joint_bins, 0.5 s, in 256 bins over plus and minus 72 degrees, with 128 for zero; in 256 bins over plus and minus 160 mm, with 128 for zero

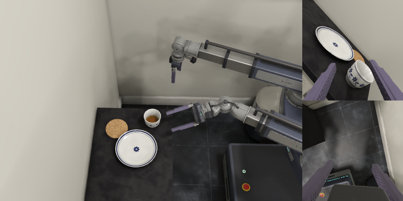R joints 20 108 108 0 -90 2, 629 -384 748, 1 0 -100, -37 -93 0, 80. L joints -28 4 36 -74 -44 -53, 664 24 941, 95 25 -19, 31 -60 74, 68. Torso joints 498. Camera 722 825 2270, 2 -56 -83, -100 -3 -1

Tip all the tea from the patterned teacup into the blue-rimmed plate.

128 128 128 128 128 128 255 117 136 135 123 118 72 255 128
